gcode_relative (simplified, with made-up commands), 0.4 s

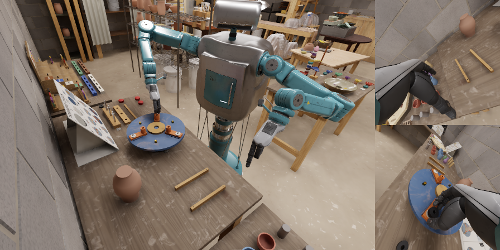R 435 -201 125, 1 -1 -100, 56 83 -1, 34, tips 15 22 124, 23 72 126, 6 70 125. L 474 387 212, 0 0 -100, -100 -1 0, 72, tips 15 12 123, 16 -106 124, 6 -44 74. Base. Camera 1003 504 706, -61 -51 -61, -66 75 3

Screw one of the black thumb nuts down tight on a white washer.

T1 G91 G1 X1.0 Y0.2 Z0.2 A-0.3 B0.1 C28.3 S35.4
T2 G91 G1 X0.0 Y0.0 Z0.0 A0.0 B0.0 C0.0 S71.8
